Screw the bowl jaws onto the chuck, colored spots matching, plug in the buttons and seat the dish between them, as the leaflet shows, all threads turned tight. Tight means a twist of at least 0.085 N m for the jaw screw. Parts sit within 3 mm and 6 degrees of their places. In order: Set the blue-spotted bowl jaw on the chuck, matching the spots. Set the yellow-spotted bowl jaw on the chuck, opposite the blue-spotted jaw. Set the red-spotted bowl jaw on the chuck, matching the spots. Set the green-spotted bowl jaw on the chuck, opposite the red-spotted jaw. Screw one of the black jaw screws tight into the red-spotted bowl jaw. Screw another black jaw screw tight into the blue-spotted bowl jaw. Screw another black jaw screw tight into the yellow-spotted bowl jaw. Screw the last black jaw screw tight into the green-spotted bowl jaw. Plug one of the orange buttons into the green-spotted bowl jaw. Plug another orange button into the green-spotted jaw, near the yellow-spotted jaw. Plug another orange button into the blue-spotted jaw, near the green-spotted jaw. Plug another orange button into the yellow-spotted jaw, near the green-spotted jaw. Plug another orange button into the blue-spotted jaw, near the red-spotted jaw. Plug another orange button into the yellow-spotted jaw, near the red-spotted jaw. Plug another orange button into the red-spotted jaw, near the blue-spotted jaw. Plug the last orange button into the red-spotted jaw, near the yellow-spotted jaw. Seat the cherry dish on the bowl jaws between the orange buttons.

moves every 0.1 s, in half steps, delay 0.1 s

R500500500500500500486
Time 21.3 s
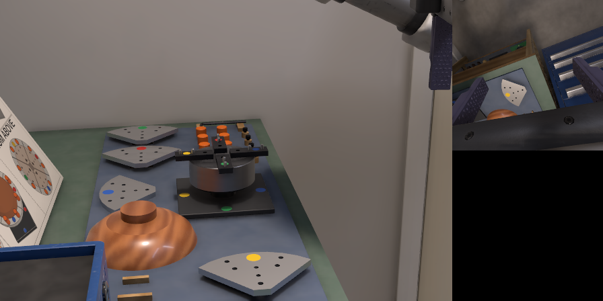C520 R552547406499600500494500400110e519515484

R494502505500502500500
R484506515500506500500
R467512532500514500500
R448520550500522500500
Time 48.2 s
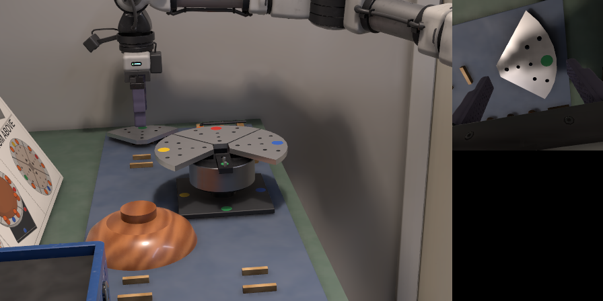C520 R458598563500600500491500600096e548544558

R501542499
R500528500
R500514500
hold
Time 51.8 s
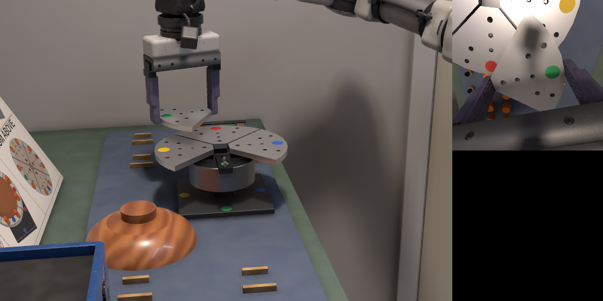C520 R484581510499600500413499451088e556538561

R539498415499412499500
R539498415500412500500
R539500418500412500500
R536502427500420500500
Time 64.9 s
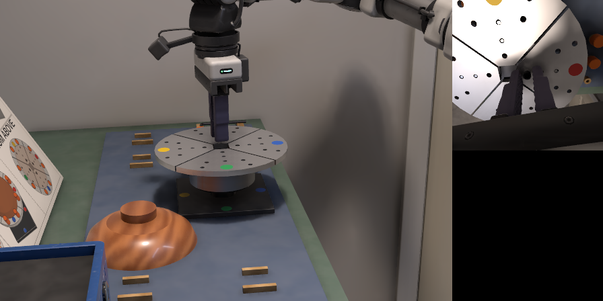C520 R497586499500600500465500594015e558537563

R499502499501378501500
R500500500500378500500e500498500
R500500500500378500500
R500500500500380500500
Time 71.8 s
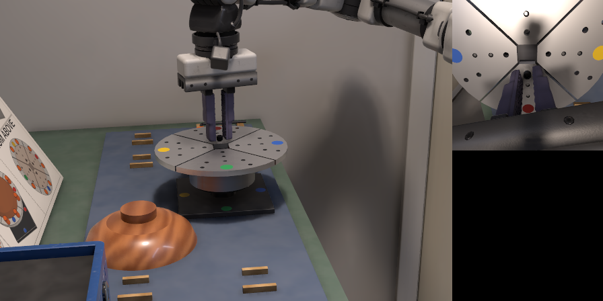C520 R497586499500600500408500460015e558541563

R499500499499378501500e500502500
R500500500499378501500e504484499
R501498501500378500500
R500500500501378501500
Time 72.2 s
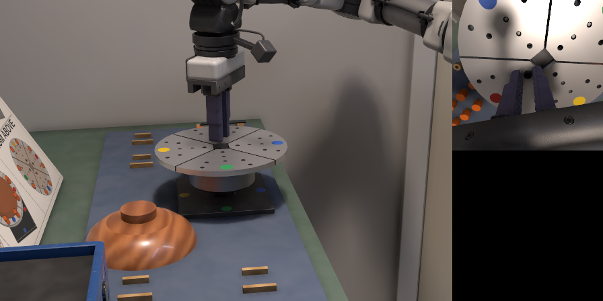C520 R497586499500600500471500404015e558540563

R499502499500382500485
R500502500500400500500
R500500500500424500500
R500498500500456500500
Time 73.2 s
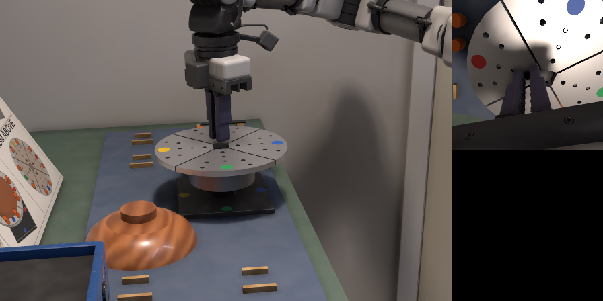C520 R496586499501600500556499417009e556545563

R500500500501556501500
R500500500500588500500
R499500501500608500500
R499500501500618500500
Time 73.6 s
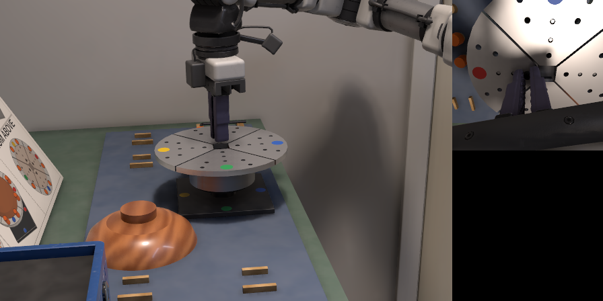C520 R497586499500600500524500403009e557543563

R499498501500622500500
R499498501500622500500
R499498501500622500500
R499498501500622500500
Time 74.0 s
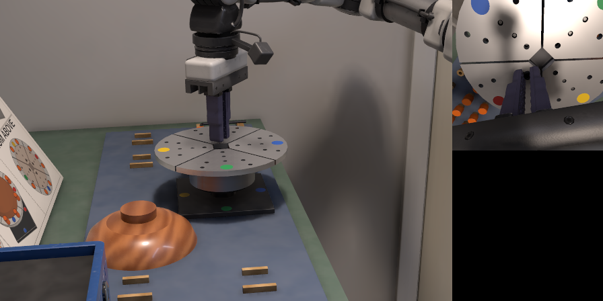C520 R497586499500600500443500418009e558538563

R499498501500622500500
R499498501500622500500
R499498501500622500500
R499498501500622500500
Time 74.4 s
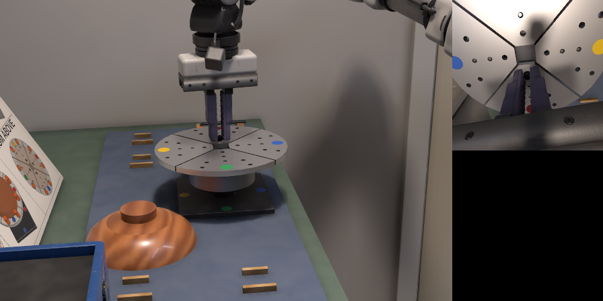C520 R497586499500600500401500489009e560531562

R499498501500622500500
R499498501500622500500
R499498501501622499500e501490499
R499498501501622499500e497500500
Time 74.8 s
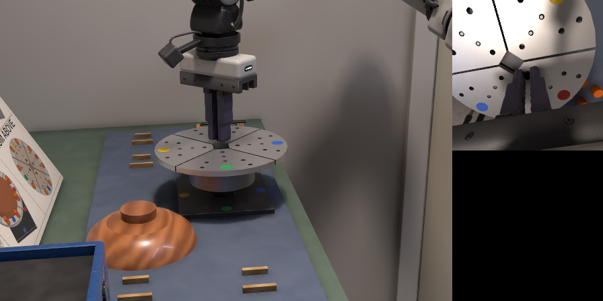C520 R497586499500600500427500569009e562524561

R499498501500622500500e500498500
R499498501500622500500e501500501
R499498501500622500500
R499498501500622500500e499506501
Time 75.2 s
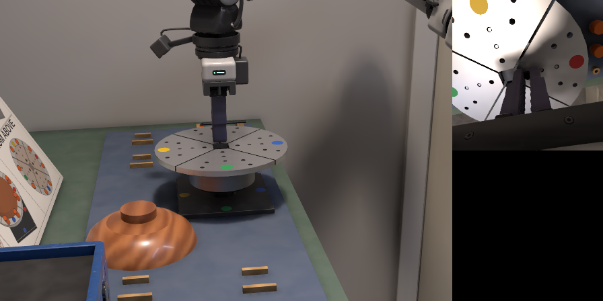C520 R497586499500600500505500600009e561524561

R499496501500622500500
R499496501500622500500e500500500
R499496501500622500500e500502500
R499496501500622500500
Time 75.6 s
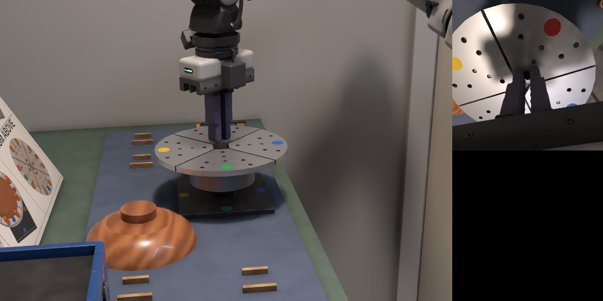C520 R497586499500600500579500561009e562524561

R499496501500618500500
R499496501501600499500e500490497
R499496501501572499510e496514504
R499496501500518500507
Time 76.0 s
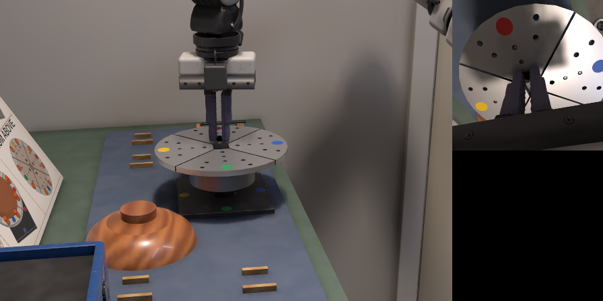C520 R497586499500600500599500485009e562521560

R499496501500462500500
R500498500500416500500
R500502500500390500500
R500502500500380500500
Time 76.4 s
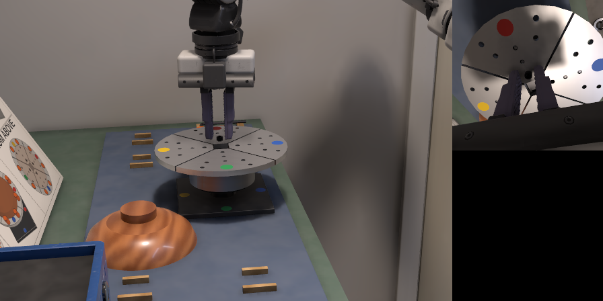C520 R496586499500600500600500500016e561526561

R501500499500378500500
R501500499499378501500e493538507
R500500500499378501500
R500502500501378501500
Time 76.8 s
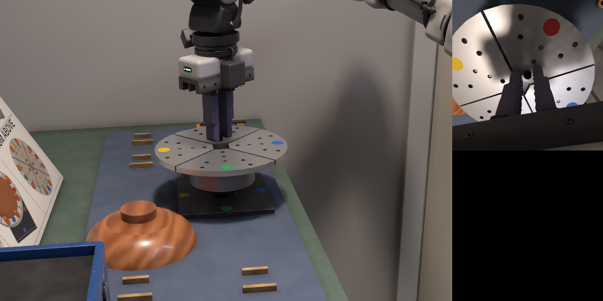C520 R496586499500600500565500576016e560533563

R500500500501378501500
R500500500500378500500
R500500500500380500500
R500500500499378501500
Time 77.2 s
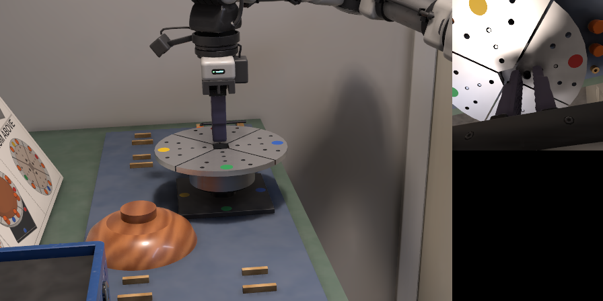C520 R496586499500600500485500599016e558539563

R500500500499378501500e501504501
R500502500500378500500
R500500500501378501500
R500500500500378500500e497510500
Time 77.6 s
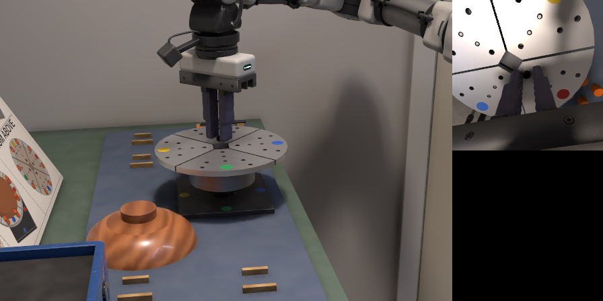C520 R496586499500600500415500553016e558541563

R500500500500378500500e507482502
R500500500500378500500
R500500500499378501500
R500500500499378501500e500504500
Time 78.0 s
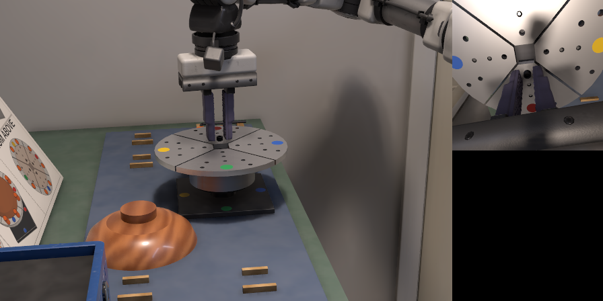C520 R496586499500600500405500470016e558540563

R500500500499380501500e501488499
R500498500501380501500
R500500500501378501500
R500502500500378500500
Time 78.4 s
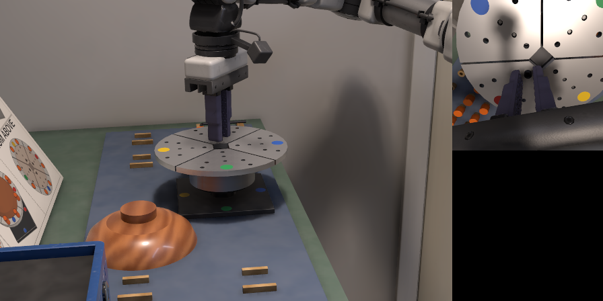C520 R496586499500600500461500408016e558541563

R501500499500382500485
R500500500500400500500
R500500500500424500500
R500500500500456500500
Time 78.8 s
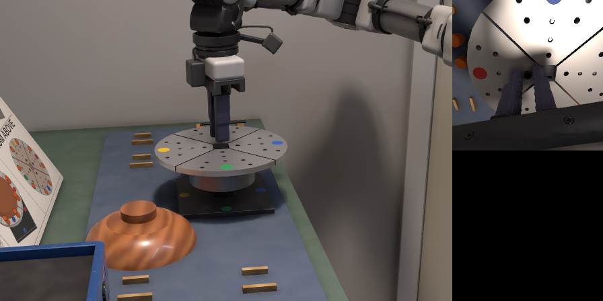C520 R496586499500600500539500408016e557545563

R500500500
hold
hold
hold
hold
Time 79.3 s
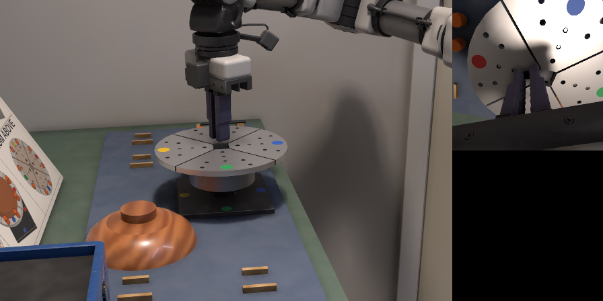C520 R496586499500600500556500417008e556546563

R500500500500526500500
R500500500500556500500
R500500500500588500500e514446501
R499500501500608500500
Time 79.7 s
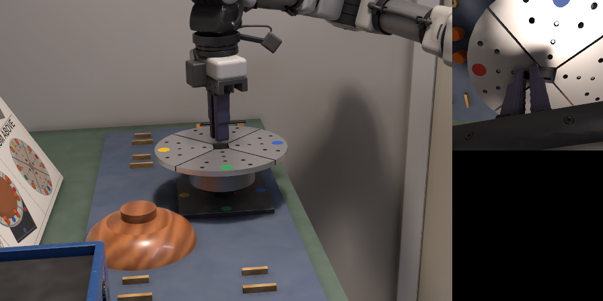C520 R497586499500600500533500406008e557545563

R499500501501620499500
R499500501501622499500e509462498
R499500501500622500500
R499500501500622500500
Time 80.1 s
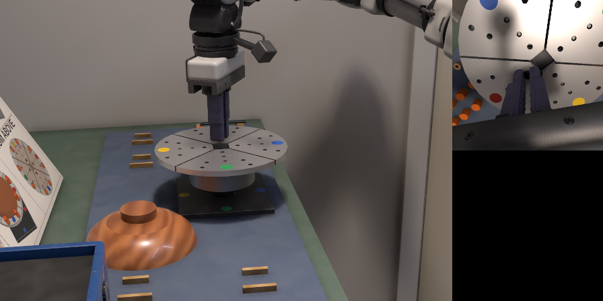C520 R497586499500600500452500412008e559535563

R499500501500622500500e506480497
R499500501500622500500
R499500501500622500500
R499500501500622500500
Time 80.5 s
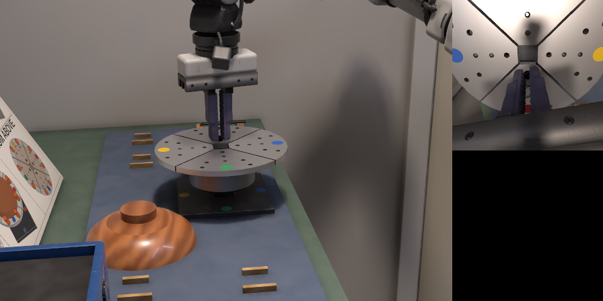C520 R497586499500600500402500479008e560530562

R499498501501622499500
R500498503501622499500e502480493
R500498503501622499500e503490497
R500498503500622500500e500508503
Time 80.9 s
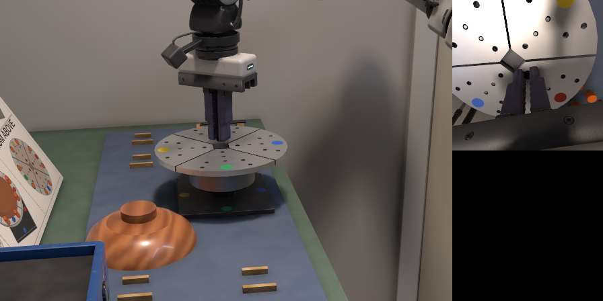C520 R497586499500600500421500561008e561524561

R499498501500622500500
R499498501500620500500e499506501
R499498501501620499500e499502501
R500498503501622499500e499498499
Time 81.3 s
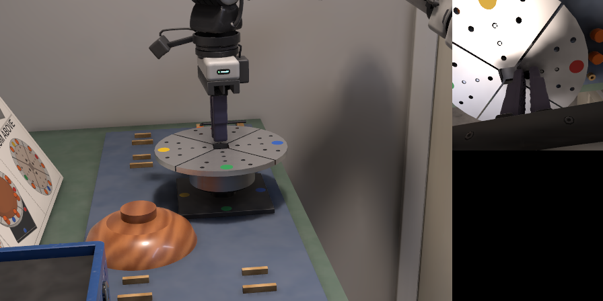C520 R497586499500600500494500600008e562524561

R500498503500622500500e500500500
R499498501500622500500
R499498501500622500500e499506501
R499498501501622499500
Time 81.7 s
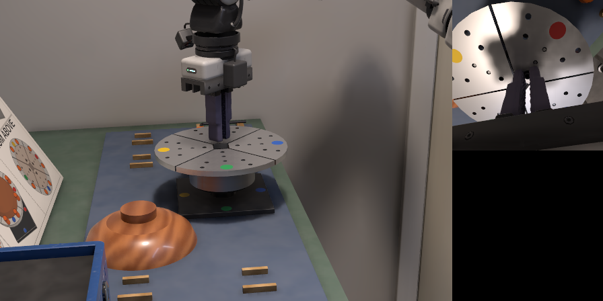C520 R497586499500600500572500569008e562523561

R499498501501622499500e499504501
R499498501500618500500e499504501
R499498501500600500500
R499498501500572500510
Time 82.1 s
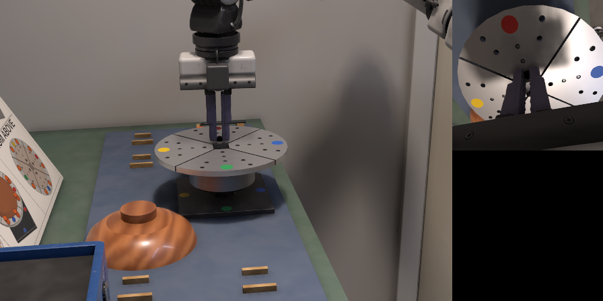C520 R497586499500600500600500493008e561524561

R499498501500518500507
R499498501500462500500
R499498501500416500500e494532508
R500500500500390500500
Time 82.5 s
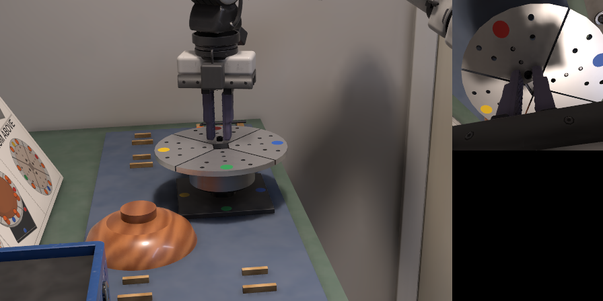C520 R496586499500600500600500491015e562523561

R501502499500380500500
R501500499501378501500
R500500500500378503500
R500500500499378501500
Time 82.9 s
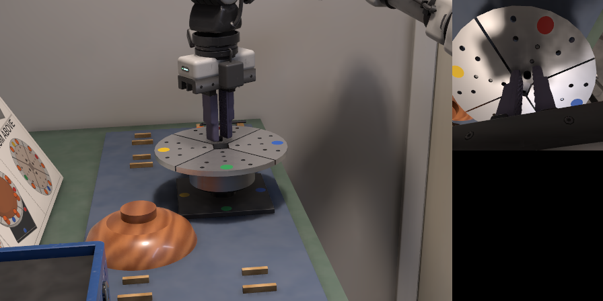C520 R497586499500600500573500568015e560531562

R500502500500378500500
R500500500500378500500
R500500500500378500500e491534502
R500500500501378501500
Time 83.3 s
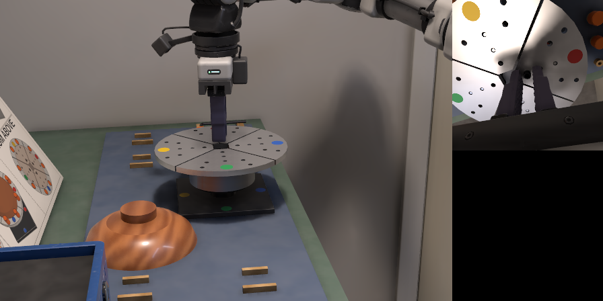C520 R496586499500600500495500600015e559537563

R500500500501378501500
R500500500500378500500e499506501
R500500500500378500500e504490502
R500500500499378501500
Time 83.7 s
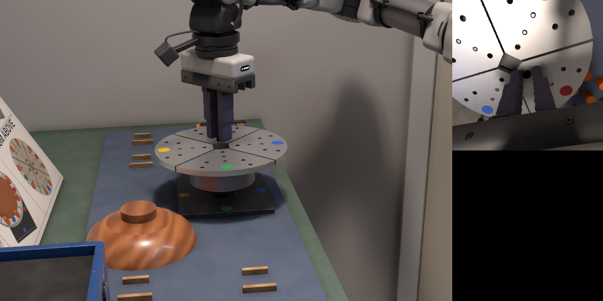C520 R496586499500600500421500561015e557542563

R501500499499378501500
R500500500500378500500e499498499
R500500500500378500500e501486499
R500500500500380500500
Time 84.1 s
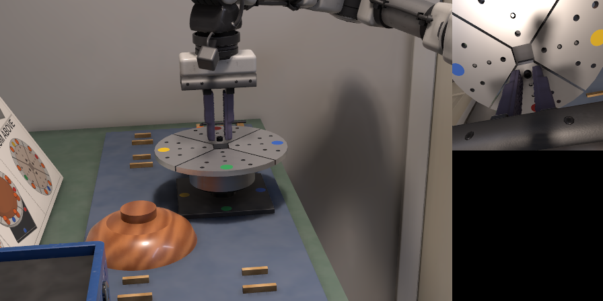C520 R496586499500600500402500480015e558542563

R500500500500378500500
R499500499499378501500e503492500
R500500500499378501500
R501500501501378501500
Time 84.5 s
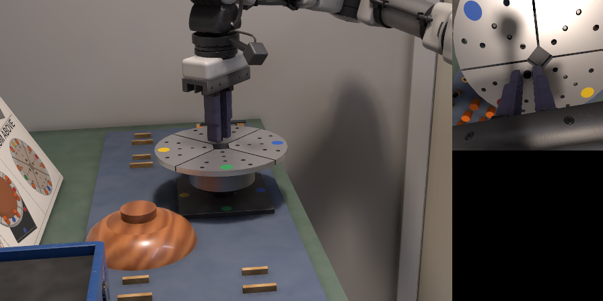C520 R496586499500600499452500413015e557542563

R500502500501378501500
R499500499500382500485
R500500500500400500500
R500500500500424500500
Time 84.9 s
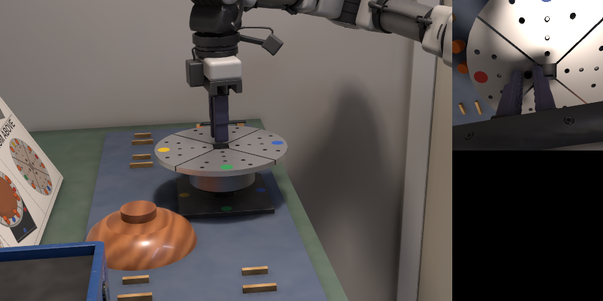C520 R496586499500600500533500406015e557545563

R500500500500458500500
R500500500500484500500
hold
hold
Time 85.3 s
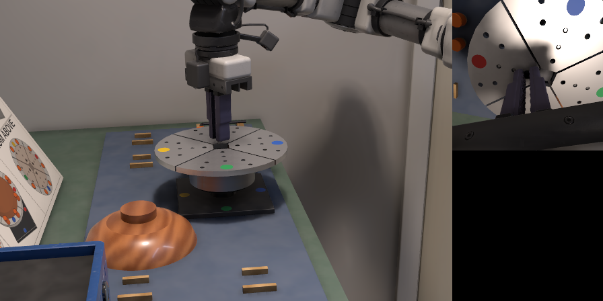C520 R497586499500600500557500418008e556546563

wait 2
R500500500500528500500
R500500500500558500500
R500500500500586500500
R500500500500604500500
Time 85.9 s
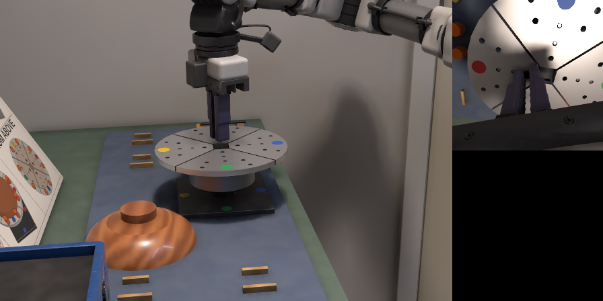C520 R497586499500600500540500408008e557545563

R499500501500612500500
R499500501499614499500
R499500501499616499500
R499500501500616500500
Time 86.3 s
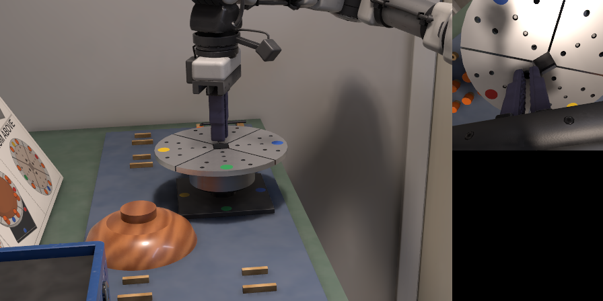C520 R497586499500600500466500406008e558541563

R499500501501616499500
R499500501501616499500
R499500501500616500500
R499500501500616500500
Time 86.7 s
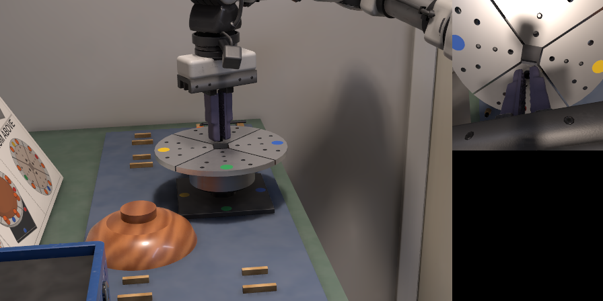C520 R497586499500600500408500461008e559535563

R499500501500616500500
R500498503501616499500
R500498503501616499500
R500498503501614499500
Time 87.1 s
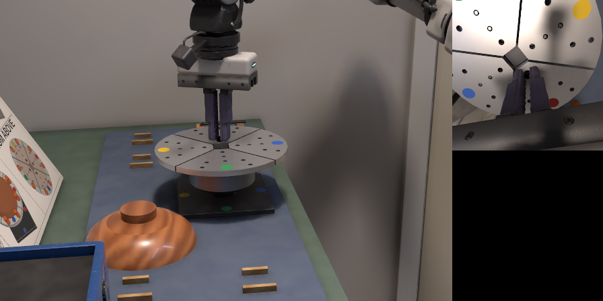C520 R497586499500600499409500541008e561529562

R499498501500600500500
R499498501500584500500e497504500
R499498501501576499500
R500498503501574499500
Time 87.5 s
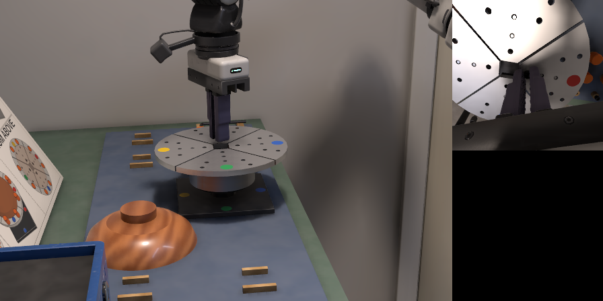C520 R497586499500600499458501591008e562524561

R500498503500574500500e504484496
R500498503500574500500e498514504
R499498501500574500500
R499498501501576499500e497496497
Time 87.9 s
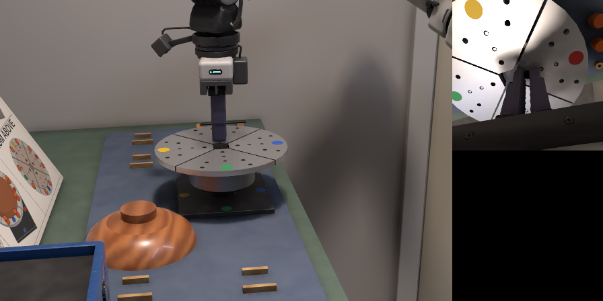C520 R497586499500600499509501600008e562524561

R499498501501576499500
R500498503500572500500e500496497
R500500500500486500500e499504501
hold
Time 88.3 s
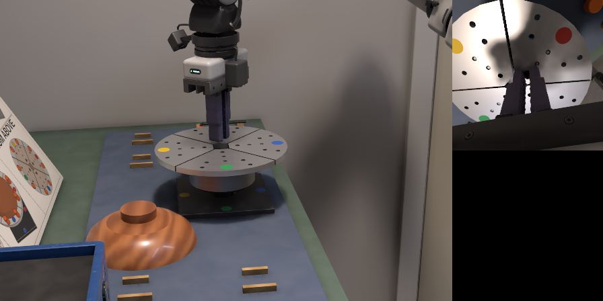C520 R496586499500600499558500582008e562523561

R500500500500472500500
hold
hold
R500500500500500500510
